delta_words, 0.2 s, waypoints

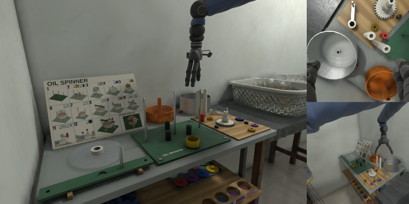R 227 143 997, -3 100 4, -46 2 -89, 152, tips 0 -93 177, 15 91 179, -15 91 179. Base. Camera 353, -1 25 97, 100 4 0

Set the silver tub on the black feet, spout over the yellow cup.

R right 11 down 2 away 41 tipnear 1 tipright 1t500500500i500500500m500499500 B500500500
